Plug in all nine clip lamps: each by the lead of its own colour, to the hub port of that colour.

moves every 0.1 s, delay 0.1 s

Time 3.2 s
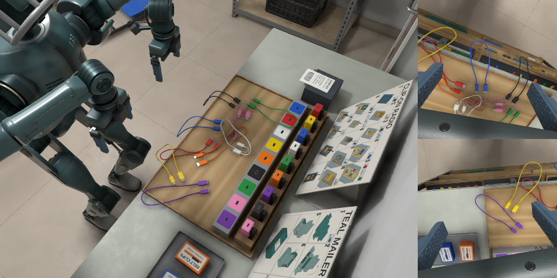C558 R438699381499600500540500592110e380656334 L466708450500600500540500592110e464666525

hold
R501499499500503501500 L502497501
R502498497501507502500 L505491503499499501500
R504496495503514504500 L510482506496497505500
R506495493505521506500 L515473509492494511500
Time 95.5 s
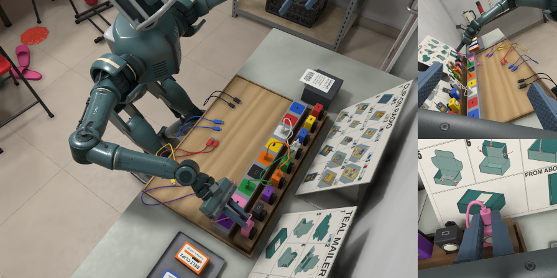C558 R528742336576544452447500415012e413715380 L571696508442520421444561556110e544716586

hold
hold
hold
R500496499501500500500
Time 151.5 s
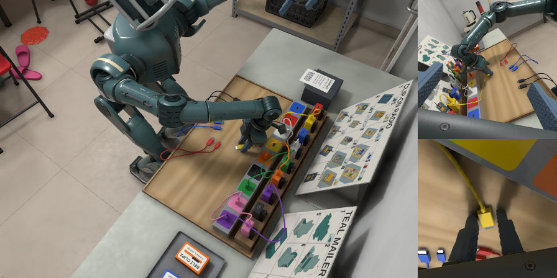C558 R529769415467594494517500402025e473710408 L571696508442520421444561556110e543716586

hold
R500499500500500500475
hold
hold
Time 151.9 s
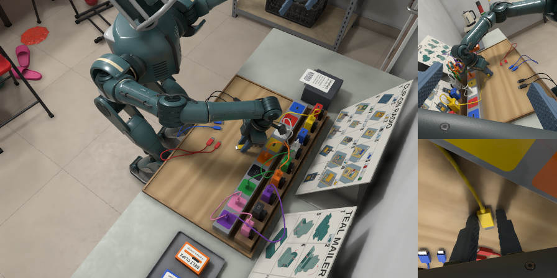C558 R529769415466594494517500401016e473710408 L571696508442520421444561556110e543716586

hold
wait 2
R500497500
R500491500
R501482501500501498500
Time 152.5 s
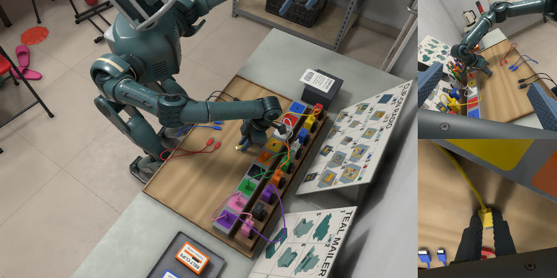C558 R529768415466594494517500401015e473709409 L571696508442520421444561556110e543716586

R502475501501503494500
R505475502502506487500
R510481504502510478500
R514488505501512473500
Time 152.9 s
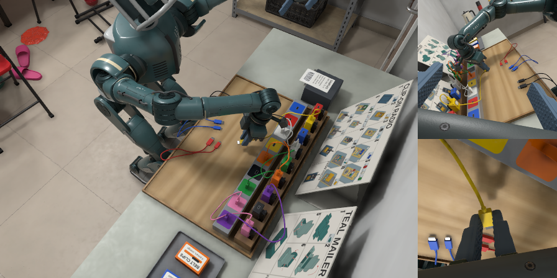C558 R530759416476597497512500401015e468705406 L571696508442520421444561556110e543716586

R516492505500513471500e467488480
R518495505498513471500
R518497504497513472500
R518498502496513472500
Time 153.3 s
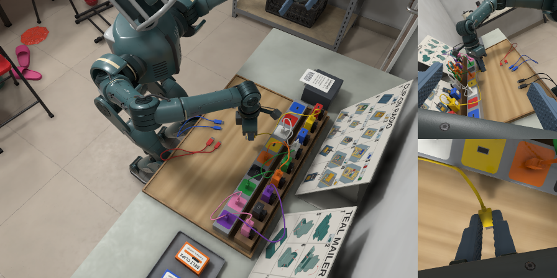C558 R537755418519598497492499400015e454700397 L571696508442520421444561556110e543716586

R517498500494513472500
R517497499493513472500
R517497497492513473500
R516497493490513474500
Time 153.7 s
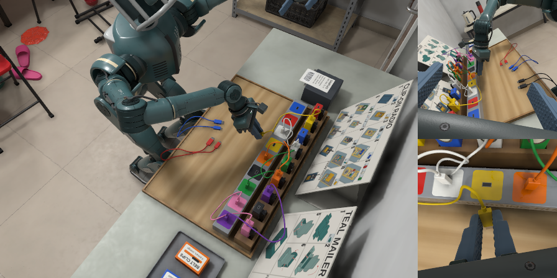C558 R545754418559578480469499405015e447697395 L571696508442520421444561556110e543716586

R516496491489513474500
R515496491489512476500
R513496490490510480500
R511497491492507486500e515509505
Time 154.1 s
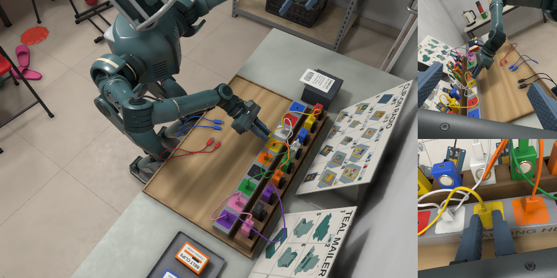C558 R552753414577548457452499412015e454701396 L571696508442520421444561556110e543716586

R510499492
R507501495499501498500
R503501498
hold
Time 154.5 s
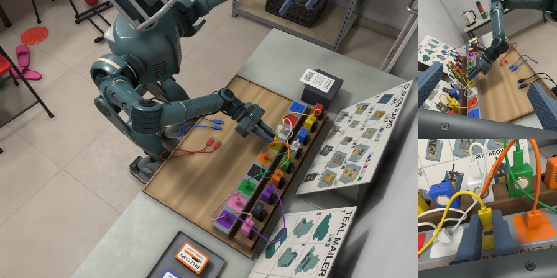C558 R556753412579538451448500415015e456703397 L571696508442520421444561556110e544716586

R500499500
hold
R501501501
R502503504
R502505504501501500500
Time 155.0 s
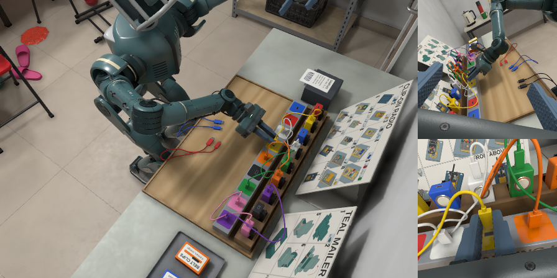C558 R556753412579538451448500415015e456703397 L571696508442520421444561556110e543716586

R500506502
R500506500
R500507500
R500510500
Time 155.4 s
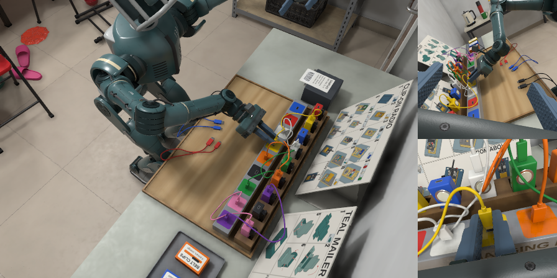C558 R556756413578538451447501415015e458705397 L571696508442520421444561556110e544716586

R500514500
R500517500500499500500e505508500
R500518500e504506500
R500513500
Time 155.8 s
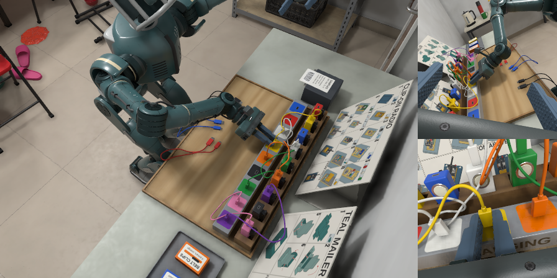C558 R556758413580535451447501415015e459707397 L571696508442520421444561556110e543716586

R500508500
R500503500
R500500500
R500498500
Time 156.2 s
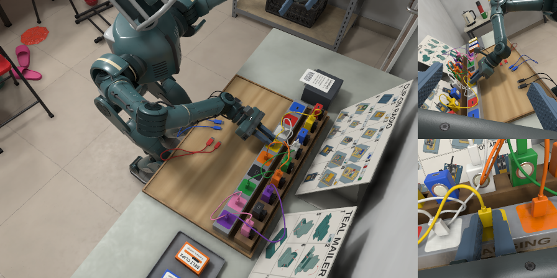C558 R556758413579537451447501415015e459706397 L571697508442520421444561556110e543716586

hold
R500498500
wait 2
R500498500500500500510
R500498500500500500505
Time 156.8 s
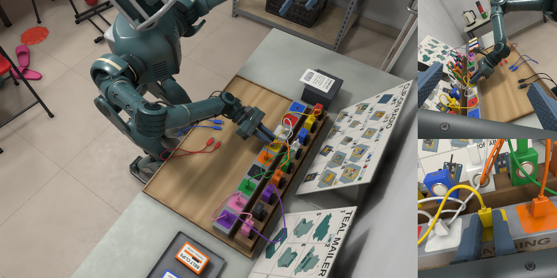C558 R556758413579538452448501415015e459706397 L571696508442520421444561556110e543716586

hold
hold
R496500503
R489497507
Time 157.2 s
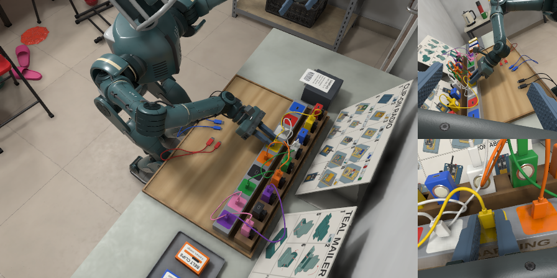C558 R556758413579538452447501415020e458705397 L571696508442520421444561556110e544716586

R478492514e492490499
R465488521e488485500
R461489520503505503500e489484501
R465494512508513510500e496484506
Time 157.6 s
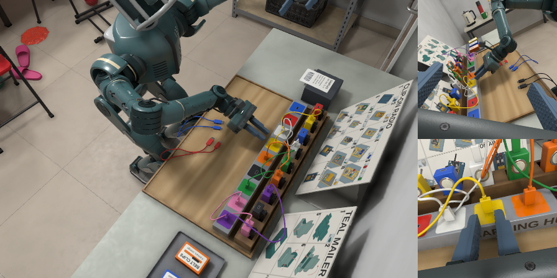C558 R544754420578539451447501415020e454700397 L571696508442520421444561556110e543716586

R472498505512518515500e502486509
R476500501515521516500e503491507
R478502498517522516500e503496505
R480503498518522515500e502499502
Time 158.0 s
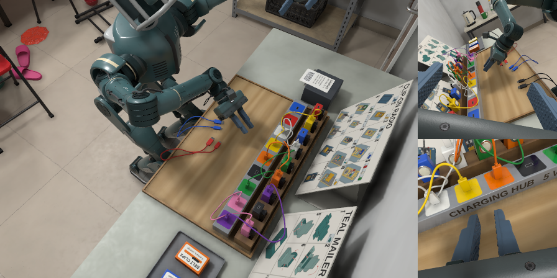C558 R533753421556560443428501431020e454696399 L571696508442520421444561556110e543716586

R481502497519522512500e500502499
R482503497521522511500e498505495
R483503496522521509500
R485503497521521507500
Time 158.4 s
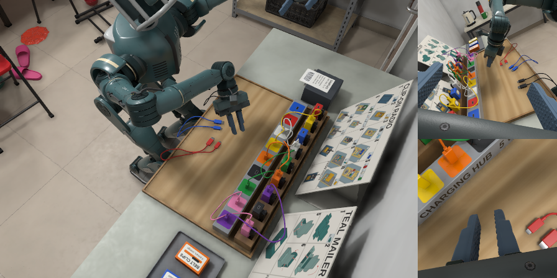C558 R523754420519587454407501463020e453698398 L571696508442520421444561556110e543716586

R486502497522522505500
R487502497523522504500
R488501497523521502500
R489501497522521500500
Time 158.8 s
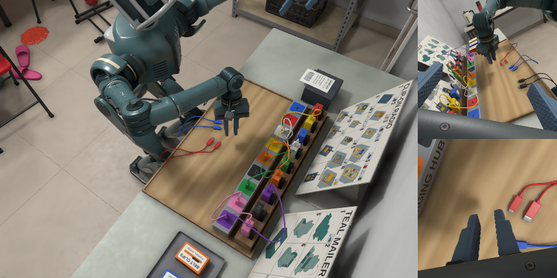C558 R518754419502598479400501492020e450702394 L571696508442520421444561556110e543716586

R490501496522521497500
R490501496522521495500
R490501496521521494500
R491501495521521493500
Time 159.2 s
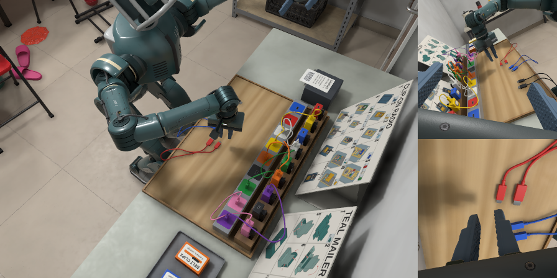C558 R513754417504599513403501525020e440709386 L571696508442520421444561556110e543716586

R493504494519519492500
R495507495515516492500
R497509498509511494500
R498510499504505497500
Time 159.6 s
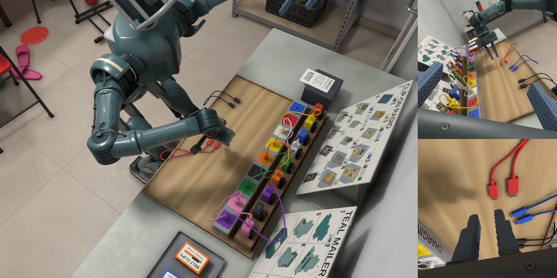C558 R510756415523590537416500554020e422718380 L571696508442520421444561556110e543716586

R499509500
hold
R500501500
hold
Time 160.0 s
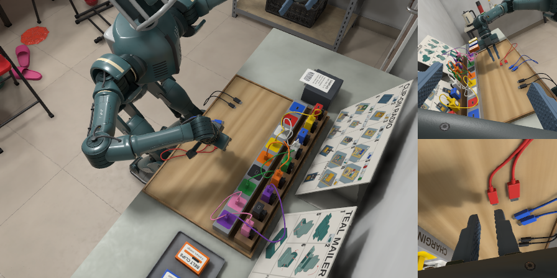C558 R510759415526589539417500556020e421719380 L571696508442520421444561556110e543716586

hold
R497504503
R494510505
R495516504e493503499
R497519502501500499500e494505499
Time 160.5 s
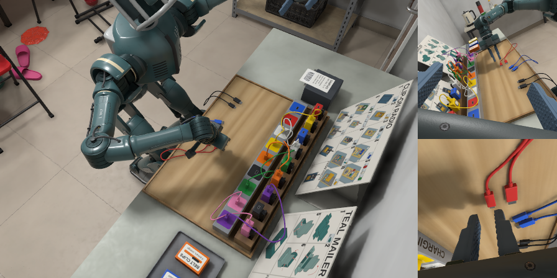C558 R508762416526589539417500556020e420720379 L571696508442520421444561556110e543716586

R499515501e496505499
R499510500
R500505501
hold
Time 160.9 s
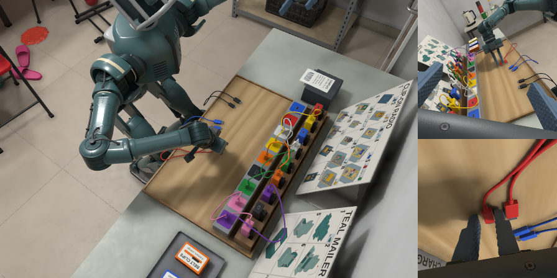C558 R507768417526588539417500556020e419722379 L571696508442520421444561556110e543716586

hold
hold
R500500500500500500480
hold
hold
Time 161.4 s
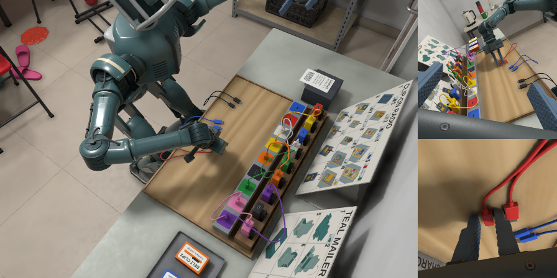C558 R507768417526588539417500556013e419722379 L571696508442520421444561556110e543716586

hold
R500496500
R500490500
R504481504498498501500
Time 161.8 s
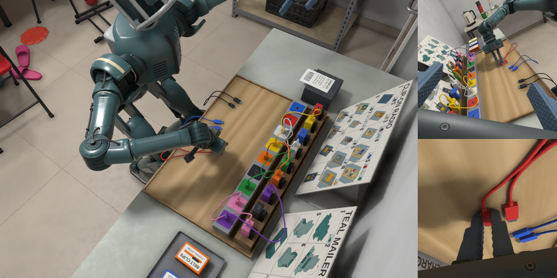C558 R507767417526588539417500556012e419721379 L571696508442520421444561556110e543716586

R511473512494493504500
R519472523489487507500
R528476532484482508500
R532480536480478508500
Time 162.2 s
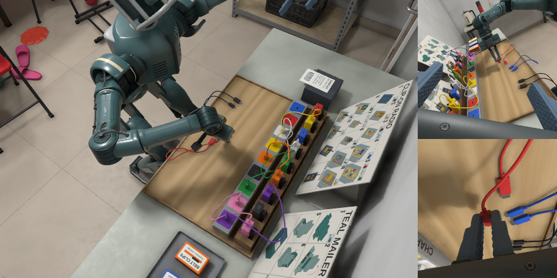C558 R512758422517593533411500546012e430715382 L571696508442520421444561556110e543716586

R533484536478477507500e566468542
R532486534478477505500e558471548
R532487531477477503500
R532487529477477500500
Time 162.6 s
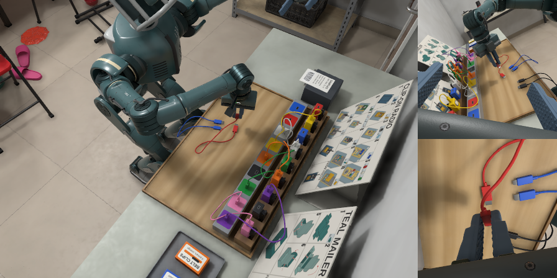C558 R528749440500600500400500509012e464699406 L571696508442520421444561556110e543716586

R534487528477476498500
R537487526477476496500
R540487523477477494500
R544487519478477492500
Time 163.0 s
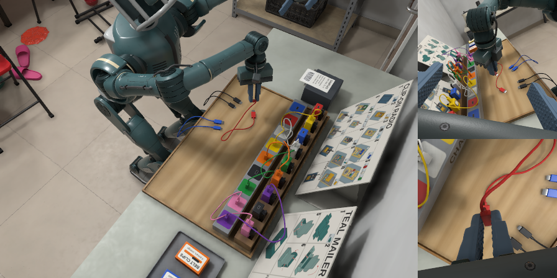C558 R541744450507595470403500477012e475695423 L571696508442520421444561556110e543716586

R548488514479476490500
R553489505480476488500
R556491492481476487500
R557494482482476485500
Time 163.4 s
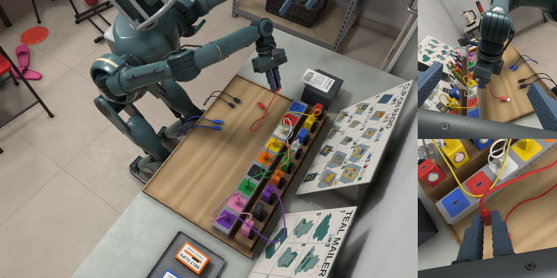C558 R565738456539576448420500440012e482695442 L571696508442520421444561556110e543716586

R557497475484477484500
R551501474488480486500
R542506478492485488500
R530508483495490492500
